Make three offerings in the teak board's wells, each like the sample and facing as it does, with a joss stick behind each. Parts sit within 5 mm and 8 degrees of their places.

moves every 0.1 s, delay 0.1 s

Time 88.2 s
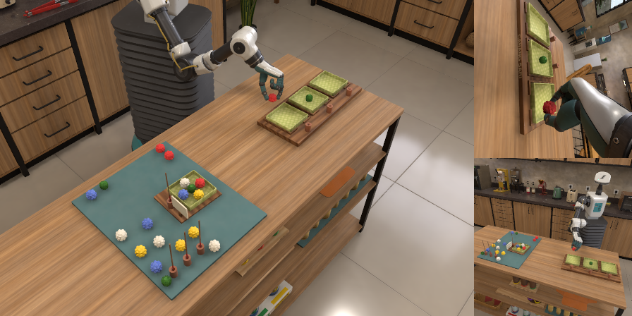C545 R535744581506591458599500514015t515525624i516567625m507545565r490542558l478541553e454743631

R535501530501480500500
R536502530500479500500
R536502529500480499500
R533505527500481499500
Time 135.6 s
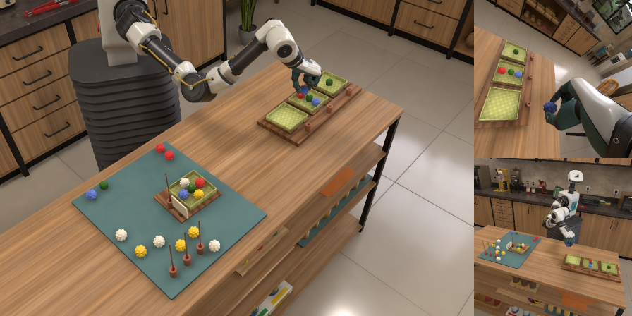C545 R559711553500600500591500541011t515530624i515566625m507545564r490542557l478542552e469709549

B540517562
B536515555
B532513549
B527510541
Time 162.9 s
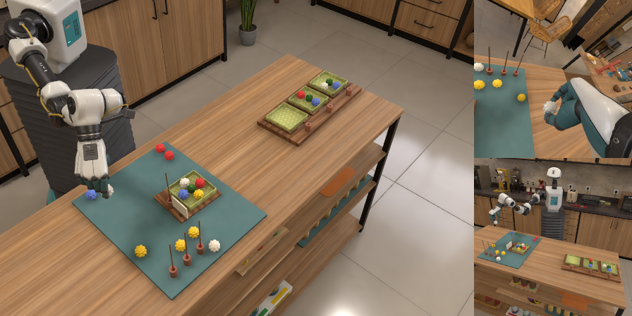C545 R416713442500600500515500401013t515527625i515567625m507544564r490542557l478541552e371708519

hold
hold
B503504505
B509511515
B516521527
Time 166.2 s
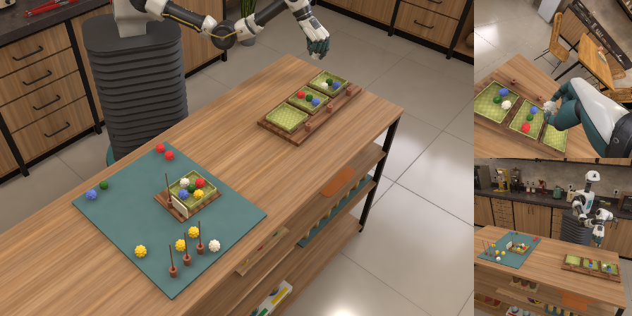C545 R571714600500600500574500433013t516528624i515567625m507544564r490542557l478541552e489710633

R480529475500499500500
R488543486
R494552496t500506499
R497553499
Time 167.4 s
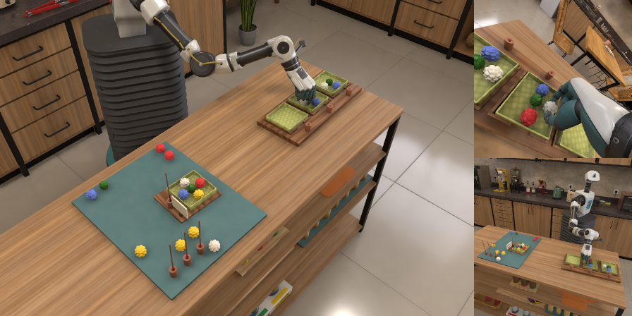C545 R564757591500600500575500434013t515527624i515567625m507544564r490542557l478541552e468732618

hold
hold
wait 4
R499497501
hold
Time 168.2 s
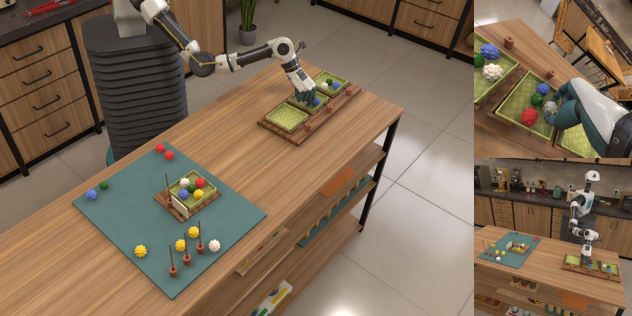C545 R564758591500600500575500434013t515527624i515567625m507544564r490542557l478541552e468733618

R499498501
hold
R499498501t500505499i500495499
R499498501t500502500i500498500
R499499501t500499500i500501500
Rt500497500i500503500
R499498501t500495500i500505500
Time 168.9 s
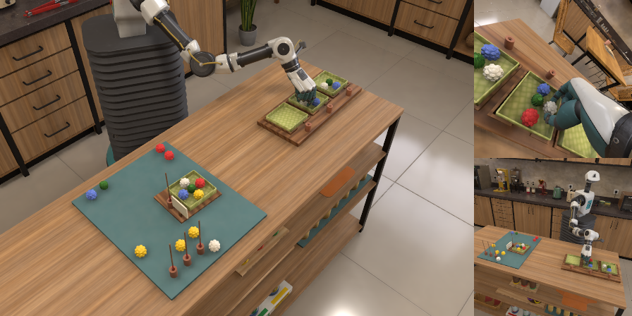C545 R564758591500600500575500434015t515526625i515568625m507544564r490542557l478541552e468733618

R499494501t500491500i500509500m500499504r500500503l500500502
R499489501t500493500i500505500m500500506r500500504l500499503
R499479500m500500506r500500504
R498471500m499500505r501497504l501497504
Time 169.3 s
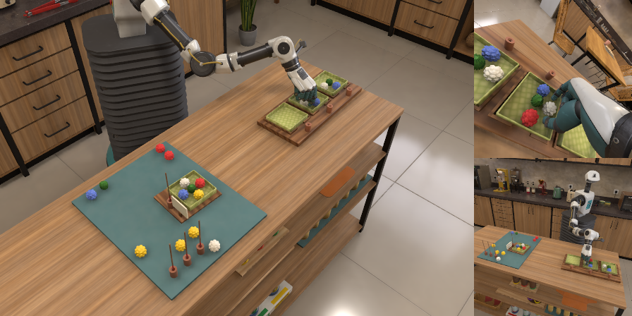C545 R564756591500600500575500434026t515518625i515576625m507544568r490542560l478541554e469732618

R498460499500499500500m499500504r500498504l501498503
R498454496500498500500m500500503l501499503
R498458484500493500500r500500502
R497468471500487500500
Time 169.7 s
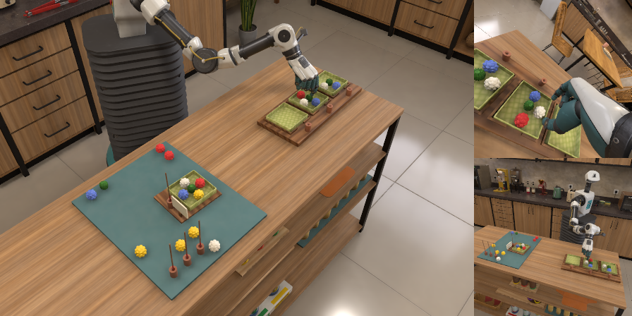C545 R564742590500600500576500435028t515517625i515576625m506544574r490540564l479538558e472727617

R496479464500484500500r500500501l500501501
R496486464500484499500
R497492471500486499500
R498495480500490500500
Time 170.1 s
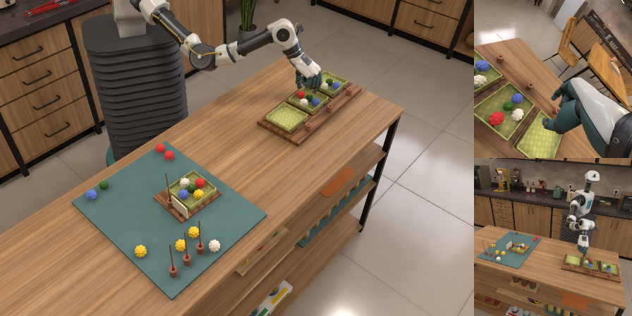C545 R563733577500600500588500452028t515517625i515576625m506544574r490540566l479539559e470717606

R498497490
R498498497
hold
hold
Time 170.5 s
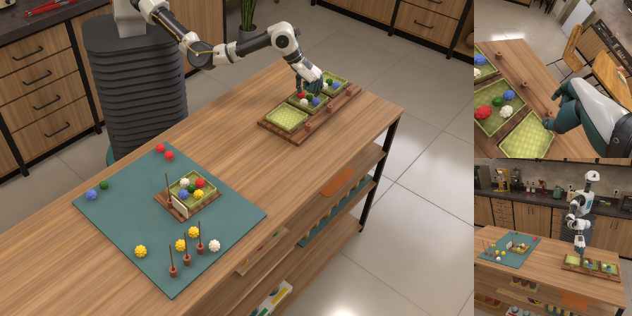C545 R563732571500600500592501460028t515517625i515576625m506544574r490540566l479539559e470714603

hold
B499497496
B498491488
B496485478
B494479469
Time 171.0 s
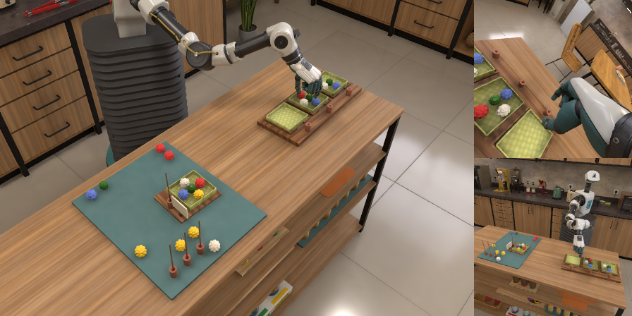C545 R561732568500600500591500458028t515517625i515576625m506544574r490540566l479539559e468714601

B492473461
R498497500 B490468454
B488464446
B488461442
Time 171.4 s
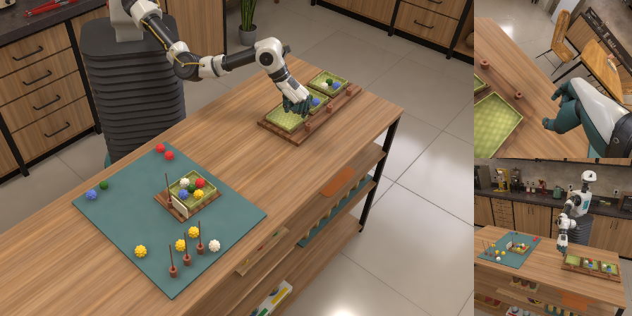C545 R546732538500600500586500449028t515517625i515576625m506544574r490540566l479539559e457714582

B487458437
B486456434
B485456434
B485455434
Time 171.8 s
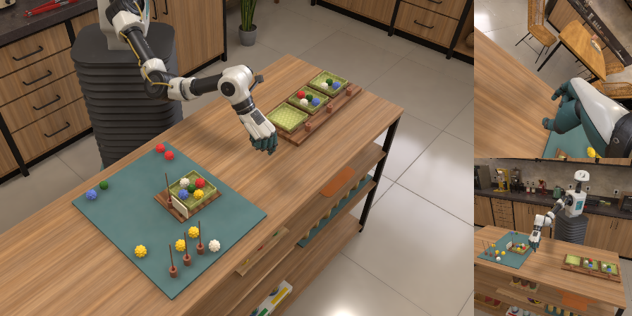C545 R515732495500600500575501434028t515517625i515576625m506544574r490540566l479539559e435714554

B485456435
B486457436
B487460440
B489464446
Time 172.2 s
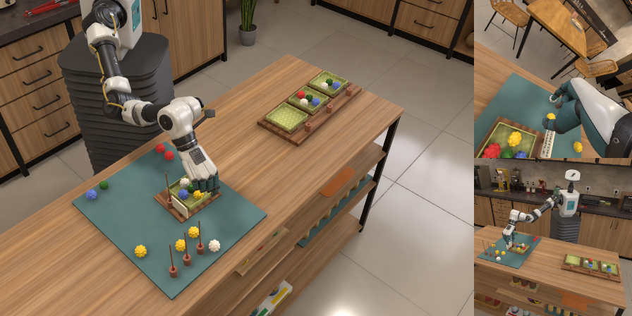C545 R473732456500600500562500421028t515517625i515576625m506544574r490540566l479539559e406714529

B490468452
B492473460
B493478467
B495484476
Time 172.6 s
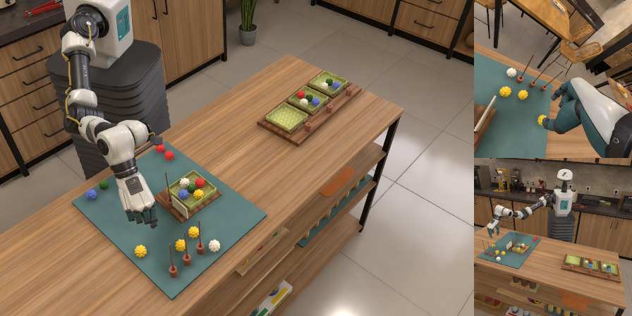C545 R437732433500600500550500413028t515517625i515576625m506544574r490540566l479539559e381714514

B497490485
hold
hold
hold
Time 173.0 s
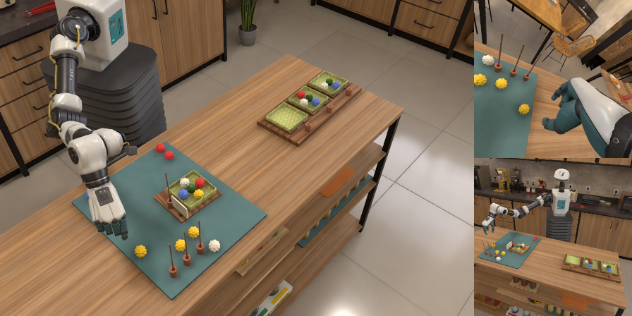C545 R424732426500600500545500411028t515517625i515576625m506544574r490540566l479539559e372714510

hold
hold
hold
hold
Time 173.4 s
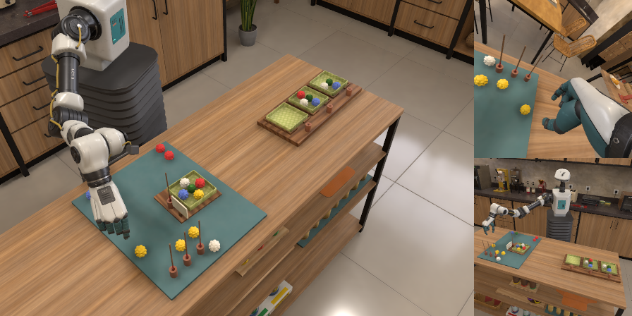C545 R425732426500600500545500411028t515517625i515576625m506544574r490540566l479539559e373714510

hold
R501498503
R508501505500499500500
R516506507500498500500
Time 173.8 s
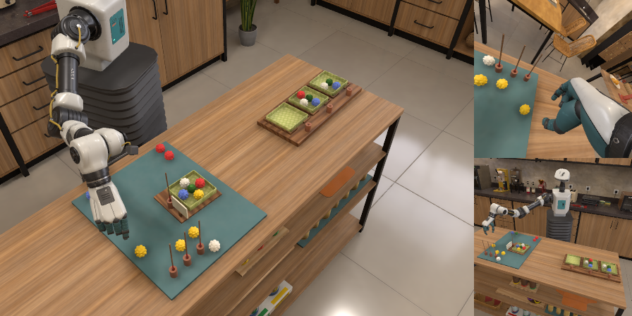C545 R425732426500600500545500411028t515517625i515576625m506544574r490540566l479539559e373714510

R518516508499498500500
R514526507499498500500
R506532504
R502530502
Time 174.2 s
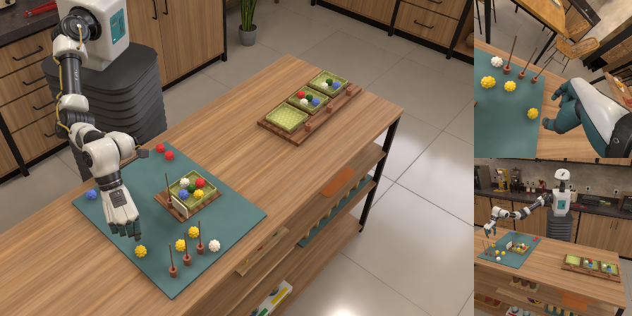C545 R431739428500600500548500412028t515517625i515576625m506544574r490540566l479539559e377718513

R499524501
R499518502
R499511502
R500506502
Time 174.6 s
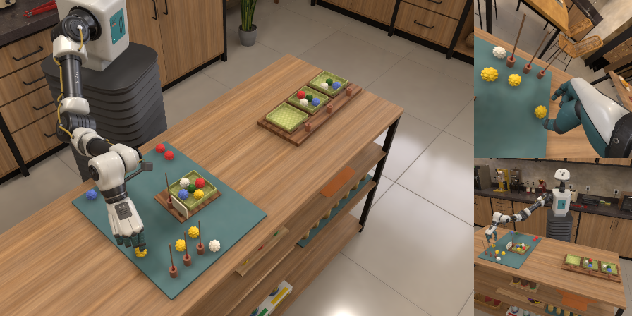C545 R432751428500600500548500412028t515517625i515576625m506544574r490540566l479539559e376722514

hold
hold
hold
R498512501t500506500i500495500
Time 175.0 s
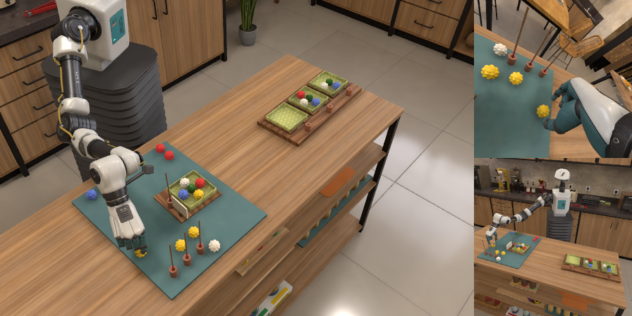C545 R432753428500600500548500412028t515517625i515576625m506544574r490540566l479539559e376723515

R498524501500500499500
R499524502t500505500i500495500
R499510502t500505500i500495500
R499502502t500505500i500495500
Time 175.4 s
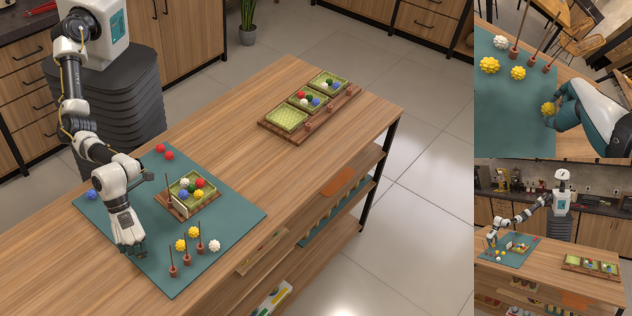C545 R432760428500600500548500412020t515522625i515571625m506544574r490540566l479539559e375725516

Rt500505500i500495500
Rt500502500i500497500
Rt500504499i500495499m500500499
Rt500507498i501492498m500500497r500500497l500500497
R500498502l501500497
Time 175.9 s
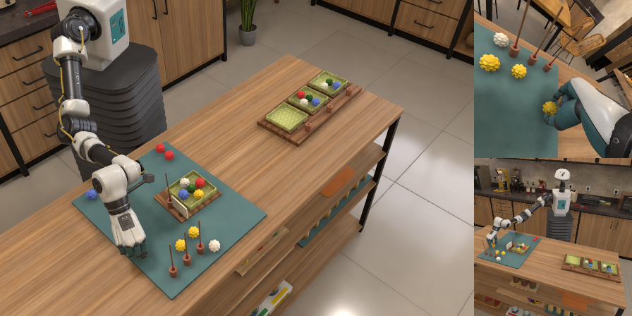C545 R432761428501600500548500412015t515526625i515567626m507544574r490540566l479539559e375726516

R500497502t500509498i501492498m500500497r500500497
R500492502t501508498m500500497r500500497l501501498
R499484501m500500497l500500498
R499474501m500500497r500500497l500500498
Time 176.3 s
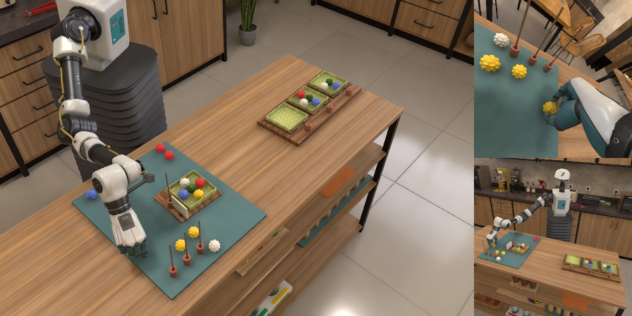C545 R432761429501600500548500412012t515527624i515566625m507544570r490540562l479540556e375725516

R499465502m500500497r500501497l500501498
R500455503
R503449505500501500500m500500497l500501499
R516454513500505501500
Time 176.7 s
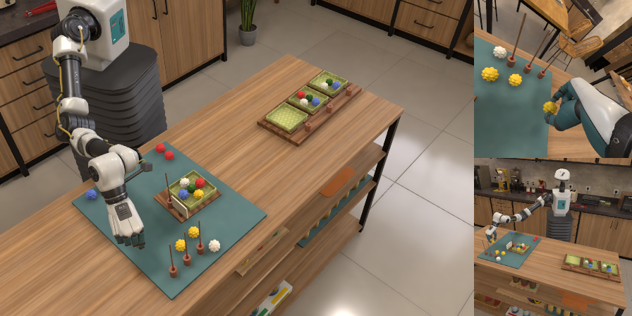C545 R432748429501600500548500412011t515528624i515565625m507544566r490541559l479541553e375721514

R530464523500508501500m500501499r500501499l500500499
R541475530500510500500
R540484530500511500500
R534490526500509501500
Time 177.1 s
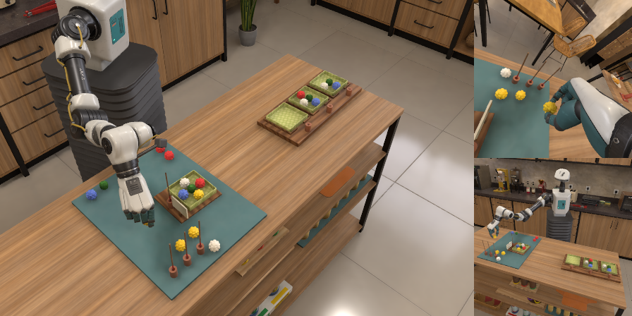C545 R443733436500600500539500408011t515529624i515565625m507545564r490542558l478541552e389719516

R525494519500507501500
R512497510
R503498504
R499498501
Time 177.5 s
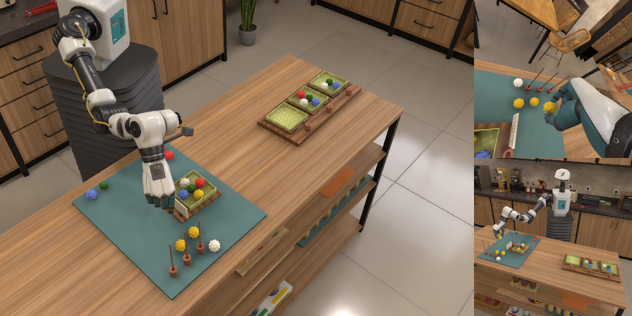C545 R454731444499600500529500404011t515529624i515565625m507545565r490542558l478541552e401719522

hold
hold
hold
hold
R499499502
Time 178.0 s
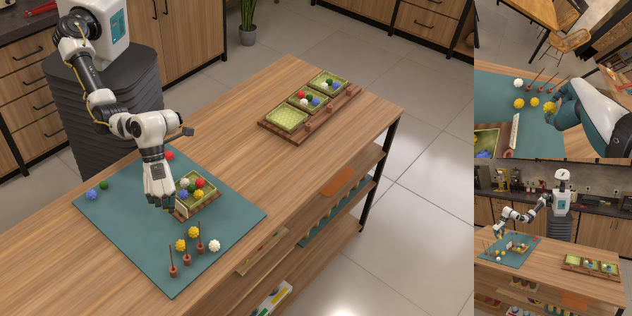C545 R454731444499600500530500404011t515529624i515565625m507545565r490542558l478541552e401719522

hold
hold
hold
B501502501
B503507504
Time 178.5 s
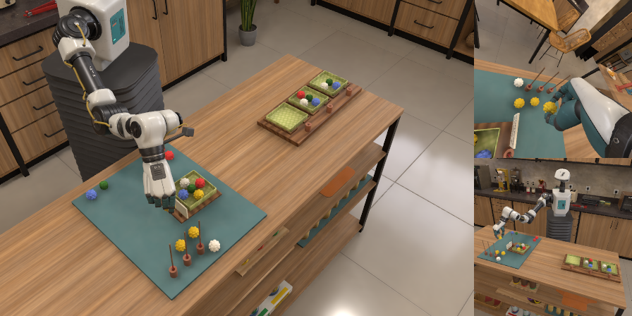C545 R454731444499600500530500405011t515529624i515565625m507545565r490542558l478541552e401719522

B505515509
R501497503500500500500 B508523515
B511531519
B514538524
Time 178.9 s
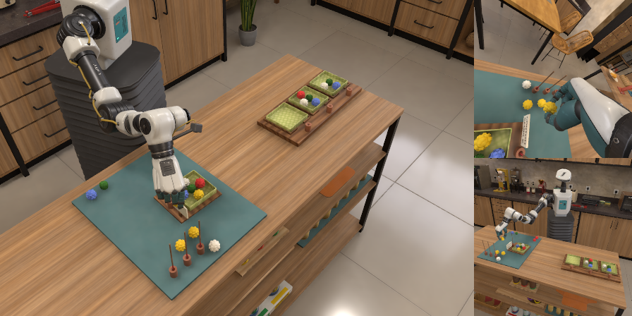C545 R462731450500600500532500405011t515529624i515565625m507545565r490542558l478541552e408719527

B516545528
B517551532
B519556535
B520561538
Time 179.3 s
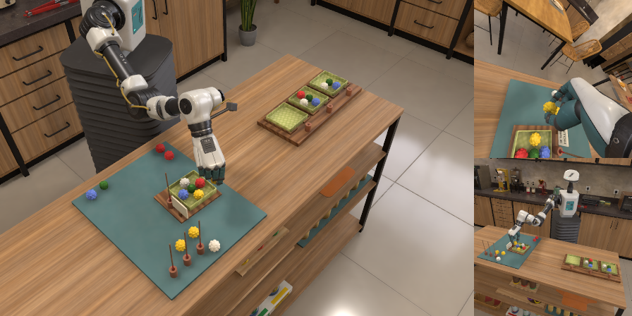C545 R489731472500600500539500408011t515529624i515565625m507545565r490542558l478541552e428719545

B521564540
B523569543
B523570544
B523571544
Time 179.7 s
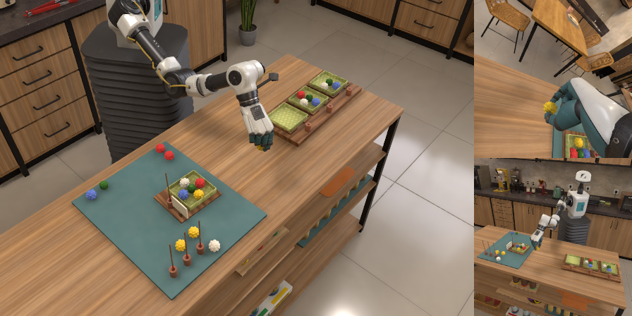C545 R524731508500600500550500413011t515529624i515565625m507545565r490542558l478541552e456719574

B523570543
B523569543
B522567542
B521564541
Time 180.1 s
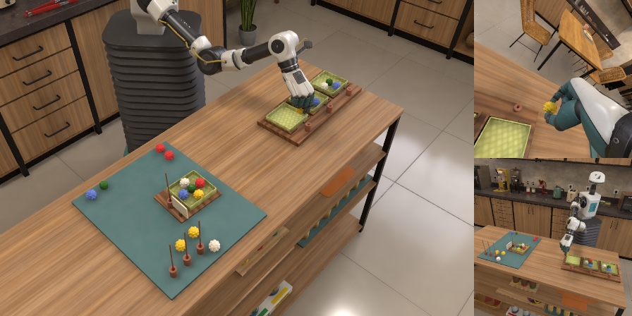C545 R558731553499600500560500420011t515529624i515565625m507545565r490542558l478541552e482719608

B520560538
B519556535
B517550531
B515544527
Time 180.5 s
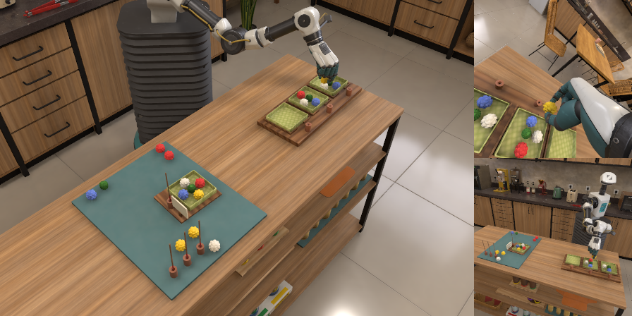C545 R583731595499600500569500427011t515529624i515565625m507545565r490542558l478541552e501719641

B513537523
B511529518
B508521514
B505513508
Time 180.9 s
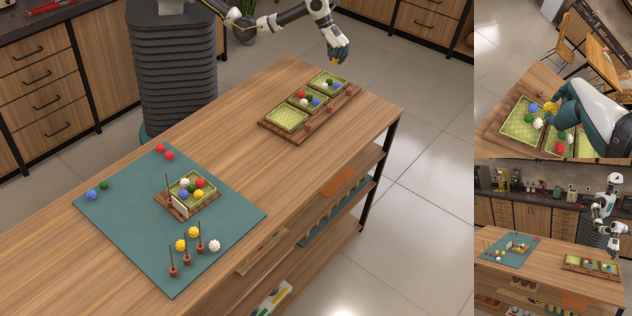C545 R596731623499600500574500432011t515529624i515565625m507545565r490542558l478541552e511719663

B502506504
hold
hold
hold
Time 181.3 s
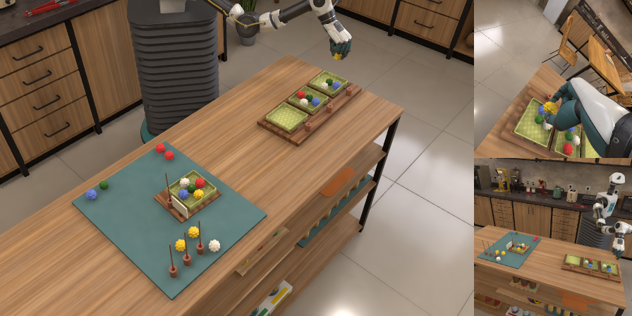C545 R599731628499600500575500433011t515529624i515565625m507545565r490542558l478541552e513719668

hold
hold
hold
hold
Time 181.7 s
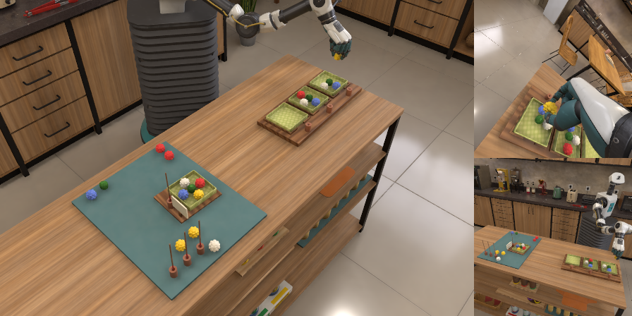C545 R599731629499600500575500433011t515529624i515565625m507545565r490542558l478541552e513719668

hold
R499508504
R499518507500499500500
R498529506
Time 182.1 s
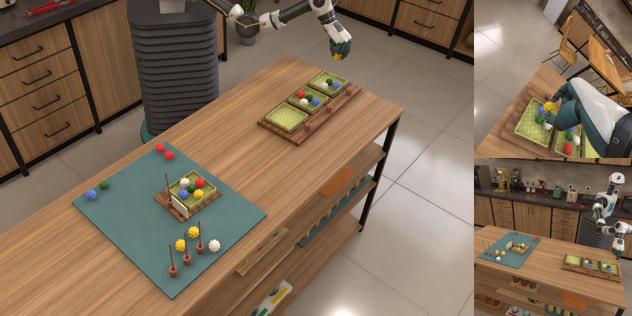C545 R599732629500600500575500433011t515529624i515565625m507545565r490542558l478541552e513720669

R498533503
R498535501
R499531501500500499500
R499527501
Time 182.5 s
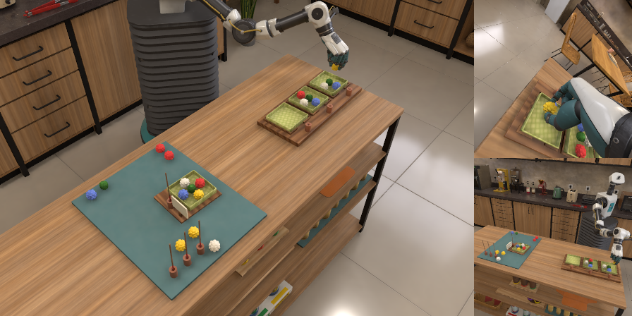C545 R599746630499600500575501434011t515529624i515565625m507545565r490542558l478541552e509726669

R499520501
R499514501
R499509501
R499505501
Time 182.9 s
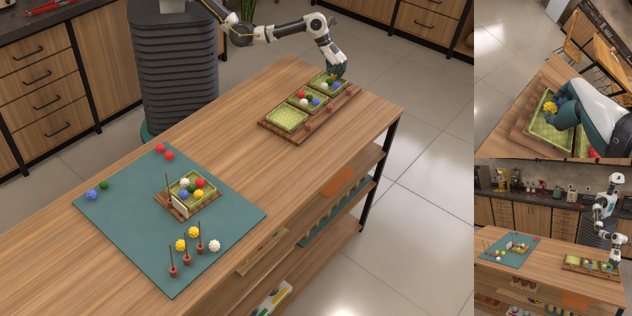C545 R599756630500600500575500434011t515529624i515565625m507545565r490542558l478541552e506730669

R498501501
R498499501
hold
hold
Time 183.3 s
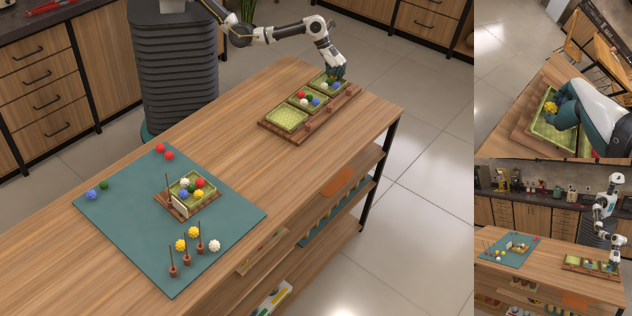C545 R599758630500600500575500434011t515529624i515565625m507545565r490542558l478541552e506731669

Rt500505499i501492498
hold
R499497500
hold
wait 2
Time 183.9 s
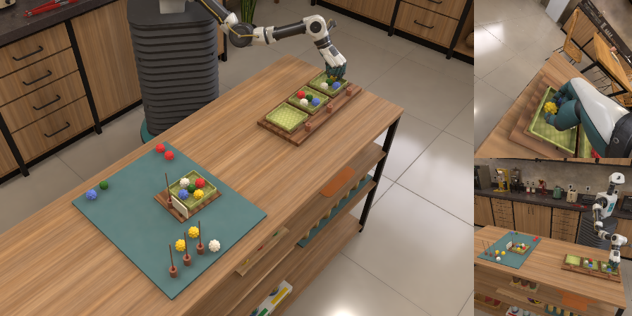C545 R599758630500600500575500434011t515528624i515564625m507545565r490542558l478541552e506731669

R499498501t500503499i500497499
R499499501t501500500i500501500
Rt500498500i500502500
R499498501t500496500i500504500
R499494501t500493500i500507500m500500502r500500502l500500502
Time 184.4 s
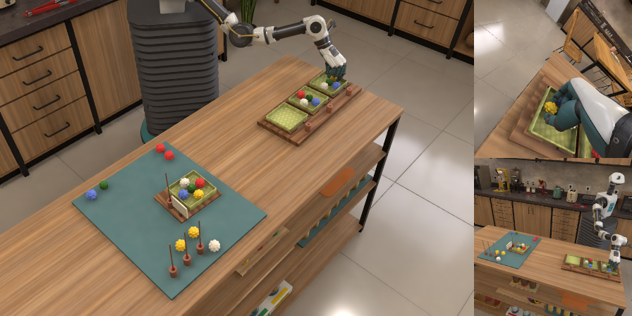C545 R599758630500600500575500434014t515526624i515566625m507545565r490542558l478541552e506731669

R499488500m500499505r500499504
R498479497499499501500m500499507l501499505
R495472492498499502500i500502500r500500504
R490473479494497505500m499500504l500500503
